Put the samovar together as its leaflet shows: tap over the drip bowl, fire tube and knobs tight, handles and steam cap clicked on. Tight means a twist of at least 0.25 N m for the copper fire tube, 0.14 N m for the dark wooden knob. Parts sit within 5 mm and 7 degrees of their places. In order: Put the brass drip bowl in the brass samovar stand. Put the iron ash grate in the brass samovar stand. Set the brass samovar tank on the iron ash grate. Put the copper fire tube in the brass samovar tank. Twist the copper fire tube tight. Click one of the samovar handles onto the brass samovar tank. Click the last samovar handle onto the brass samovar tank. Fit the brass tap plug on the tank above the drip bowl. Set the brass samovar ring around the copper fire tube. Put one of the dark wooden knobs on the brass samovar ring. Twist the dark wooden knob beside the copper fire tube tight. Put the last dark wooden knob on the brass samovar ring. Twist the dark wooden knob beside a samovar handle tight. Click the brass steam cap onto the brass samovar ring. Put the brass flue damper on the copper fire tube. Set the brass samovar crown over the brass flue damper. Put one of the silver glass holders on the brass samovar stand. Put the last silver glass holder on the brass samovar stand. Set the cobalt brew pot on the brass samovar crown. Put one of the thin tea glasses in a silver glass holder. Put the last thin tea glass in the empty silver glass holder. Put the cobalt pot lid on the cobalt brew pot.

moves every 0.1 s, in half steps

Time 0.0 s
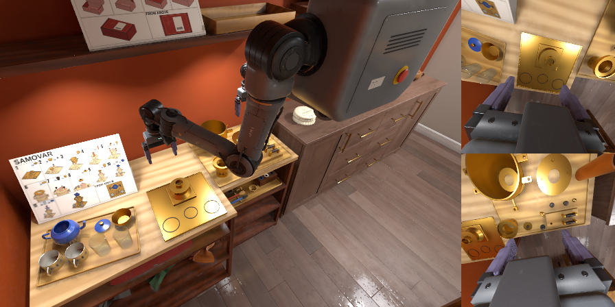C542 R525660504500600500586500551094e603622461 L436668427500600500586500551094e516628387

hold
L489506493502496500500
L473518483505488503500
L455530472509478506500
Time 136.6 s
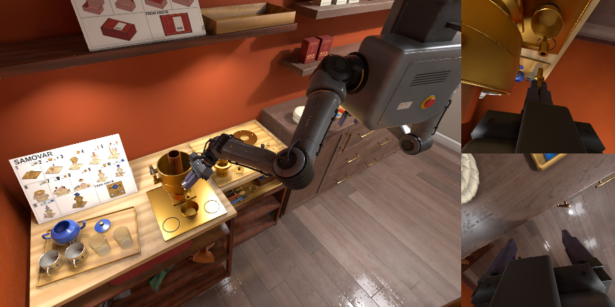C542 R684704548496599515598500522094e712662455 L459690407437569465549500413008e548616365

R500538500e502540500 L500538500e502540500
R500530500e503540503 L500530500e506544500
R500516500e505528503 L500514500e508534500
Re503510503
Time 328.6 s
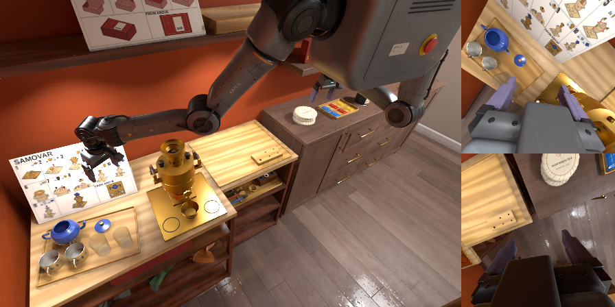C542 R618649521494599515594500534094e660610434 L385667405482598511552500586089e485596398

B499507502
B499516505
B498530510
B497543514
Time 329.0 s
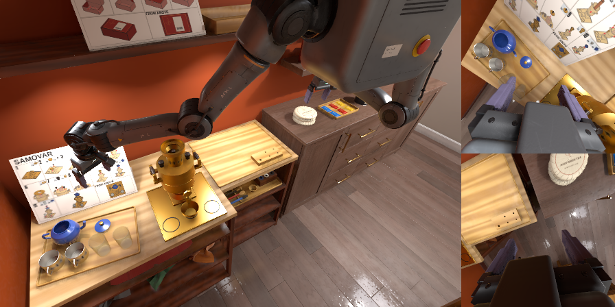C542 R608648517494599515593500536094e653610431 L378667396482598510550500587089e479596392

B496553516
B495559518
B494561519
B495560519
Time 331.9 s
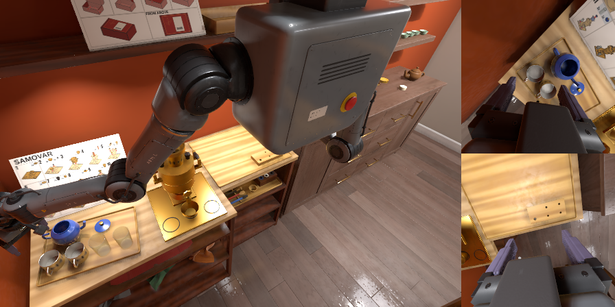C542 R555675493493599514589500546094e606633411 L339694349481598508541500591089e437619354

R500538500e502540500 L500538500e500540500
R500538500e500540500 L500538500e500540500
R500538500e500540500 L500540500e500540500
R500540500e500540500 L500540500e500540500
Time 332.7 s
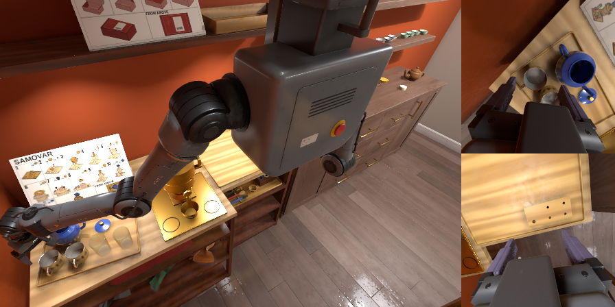C542 R555692493493599514589500546094e606651411 L339711349481598508541500591089e437637354

R500538500e500540500 L500538500e502540500
R500532500e501540502 L500532500e502542500
R500522500e505534505 L500520500e504536501
L500510500e502518500
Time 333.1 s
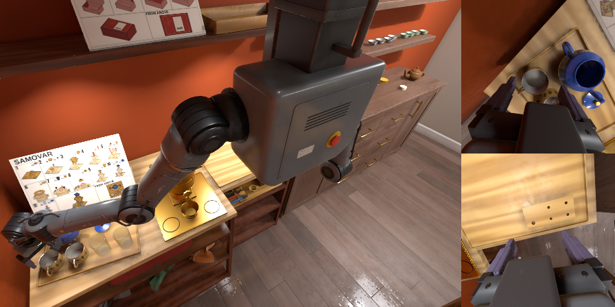C542 R555698493493599514589500546094e607660412 L339717349481598508541500591089e437645354

hold
hold
hold
hold
R500502500 L499516498
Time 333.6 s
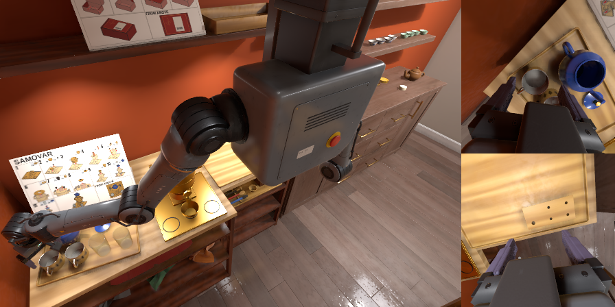C542 R555698493493599514589500546094e607660412 L339717349481598508541500591089e437646354

R500502500 L498534493
L500548494
L500554498
L500544500
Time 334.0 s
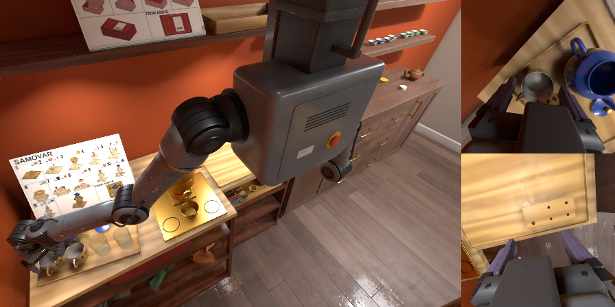C542 R555699493493599514589500546094e607660412 L339727348481598509541500591089e434643352

L500528500
L498512500
L500504500
hold
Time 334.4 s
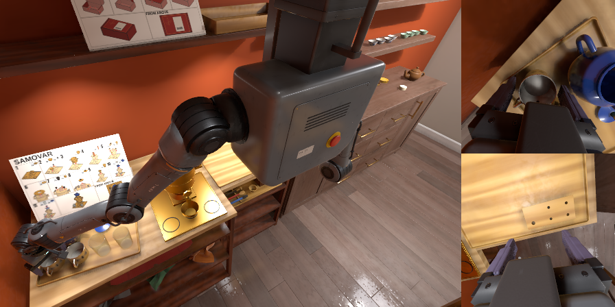C542 R555699493493599514589500546094e607660412 L338731348481598508541500591089e431641351

hold
hold
hold
L500500502
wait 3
L500500500500500500492
hold
hold
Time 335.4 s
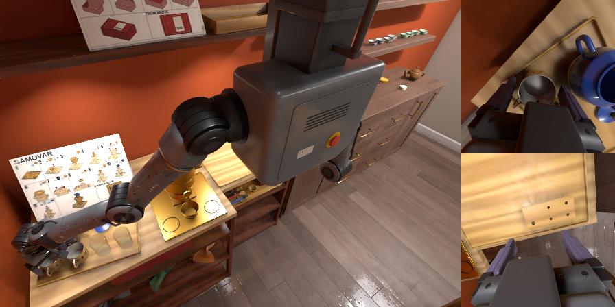C542 R555699493493599514589500546094e607660412 L338731348481598508541500591089e432641351

hold
hold
L500500500500500500492
hold
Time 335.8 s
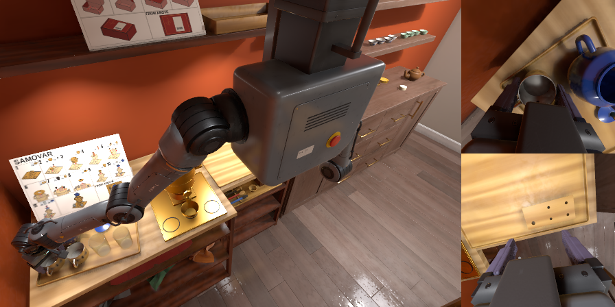C542 R555699493493599514589500546094e607660412 L338731348481598508541500591073e432641351

L500500500500500500492
hold
L500500500500500500492
hold
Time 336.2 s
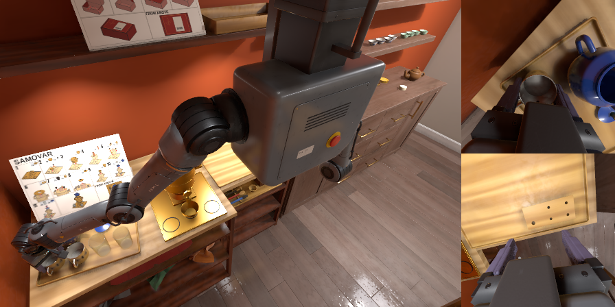C542 R555699493493599514589500546094e607660412 L338731348481598508541500591066e432641351

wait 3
R500498500 L500496500
R500490500e500490500 L500490500e502492500
R500478500e498478500 L500480500e500478500
R500468500e498466500 L500468500e500466500
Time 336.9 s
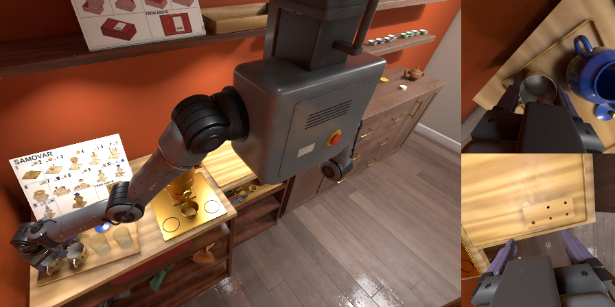C542 R555696493493599514589500546094e607658412 L339728348481598508541500591066e432639352

R500460500e500460500 L500458500e502462500
R500452500e501458502 L500450500e506462501
R500450500e503458505 L500450500e506464501
R500454502e503460505 L500452500e504462501
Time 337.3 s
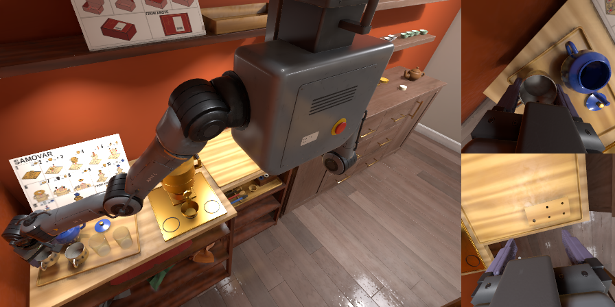C542 R555687493493599514589500546094e607649412 L338719348481598508541500591066e433631352

R500458500e500460502 L500456500e502460500
R498460500e498460500 L500460500e500460500
R500462500e499460498 L500462500e498460500
R500462500e500460500 L500460500e500460500
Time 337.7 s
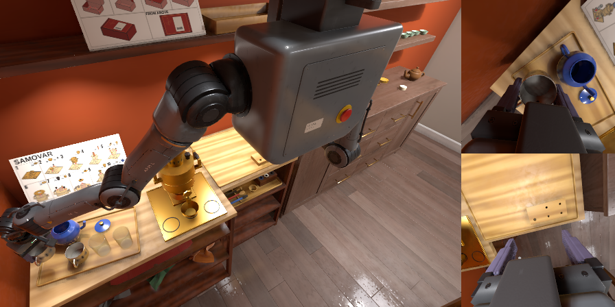C542 R555676494493599514589500546094e607640413 L339709348481598508541500591066e433622352

R500462500e500460498 L500460500e498458500
R500462500e500460500 L500460500e498458500
R500460500e500460500 L498458500e500460500
R500458500e500460500 L500458500e500462500
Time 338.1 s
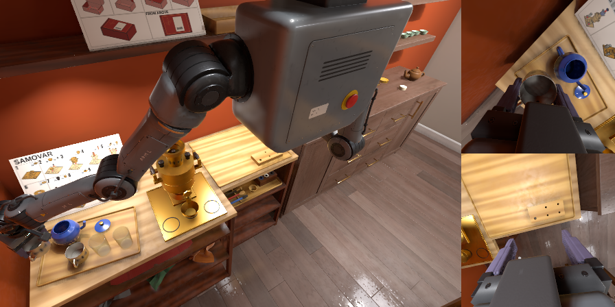C542 R555668493493599514589500546094e607631413 L338699348481598508541500591066e433613352

R500460500e500460500 L500460500e500460500
R500462500e500460500 L500462500e500458500
R500462500e500460500 L500460500e500460500
R500460500e500460500 L500460500e500460500
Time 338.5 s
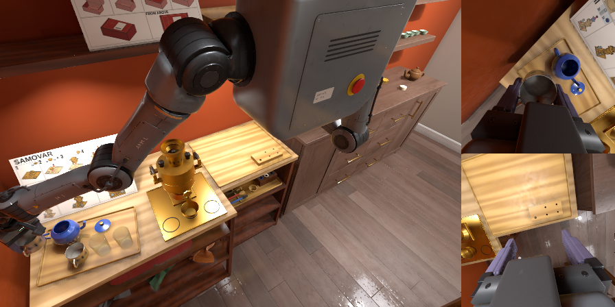C542 R555659493493599514589500546094e607622413 L338691348481598508541500591066e433604352

R500462500e499460498 L500462500e498460500
R500460500e500460500 L500460500e500460500
R498464500e499460498 L500462500e498458500
R500472500e495460495 L500474500e492454498
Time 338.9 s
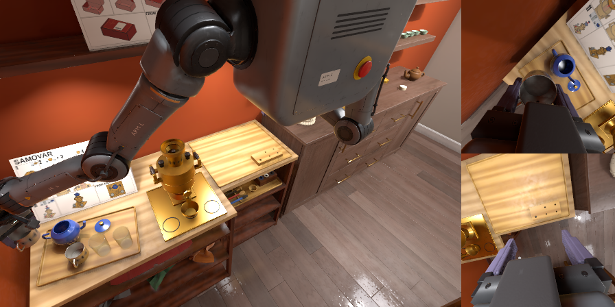C542 R555650494493599514589500546094e607613412 L339682348481598508541500591066e433595352

R500486500e497474495 L498484500e492468500
hold
R500498500
hold
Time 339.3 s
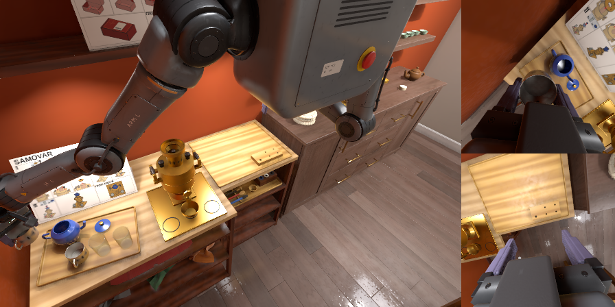C542 R555649493493599514589500546094e606610412 L339680348481598509541500591066e432591352

hold
L500498500
L500494500
L500482500
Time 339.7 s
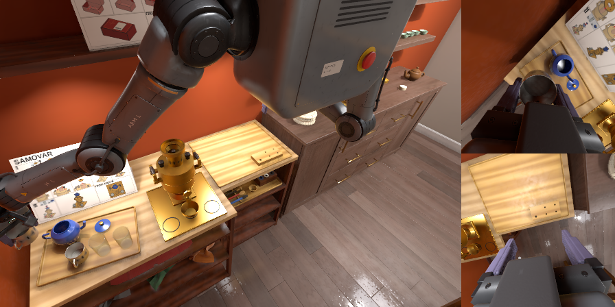C542 R555648494493599514589500546094e606610412 L338679348481598508541500591066e432591352

L500468500
L500456500
L498452500
L498460500
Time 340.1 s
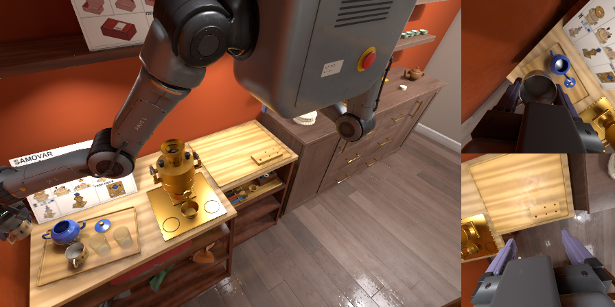C542 R555648494493599514589500546094e607610412 L338670348481598508540500591066e436594353

L500472500
hold
L500496500
hold
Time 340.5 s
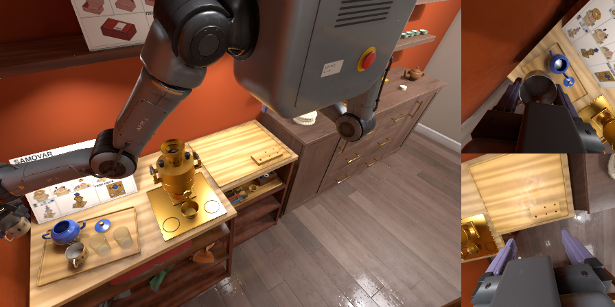C542 R555648494493599514589500546094e607610412 L339668348481598508541500591066e437595353

hold
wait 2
R500506500e500508500 L500506500e500508500
R500522500e500522500 L500522500e500522500
R500536498e500536500 L500536500e500536500
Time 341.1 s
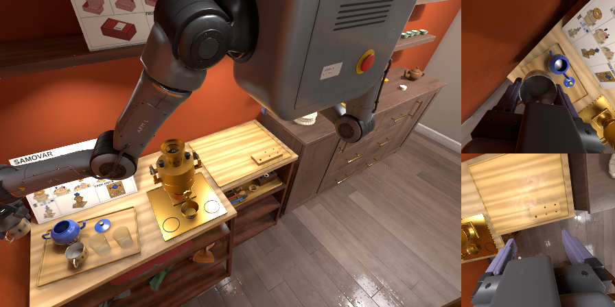C542 R555651494493599514589500546094e606612412 L338670348481598508541500591066e437597353

R500542500e500542500 L500540500e500542500
R500538500e501540502 L500536500e500540500
R500524500e501528502 L500524500e500528500
R500508500e500512500
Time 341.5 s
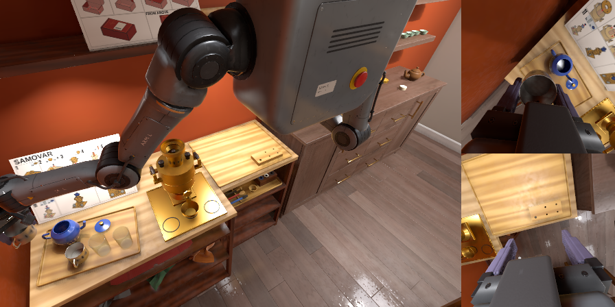C542 R555658493493599514589500546094e607620412 L339678348481598508541500591066e437605353

hold
hold
hold
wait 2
Le499498514
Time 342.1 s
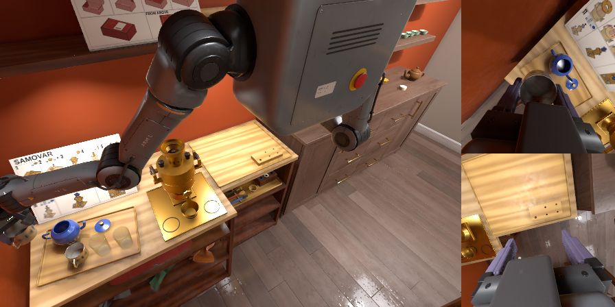C542 R555658493493599514589500546094e606620412 L339678348481598508541500591066e437605353

Le496498526
L500500502e495496528
Le492496525
Le490492522
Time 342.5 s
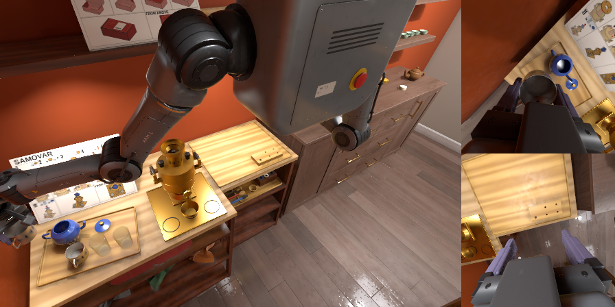C542 R555659493493599514589500546094e606620412 L338678348481598509541500591066e436604359

L500498500e491492520
L501478502500504500500e499498514
L507454506500508500500e513510507
L519436515498512500500e529522507
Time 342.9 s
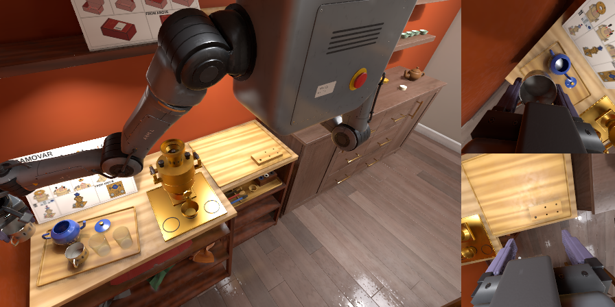C542 R555658493493599514589500546094e606620412 L339673349481598509543500590066e436605362

L537430526498516500500
L557440543500518498500
L573458553500520498500
L584476560500520498500
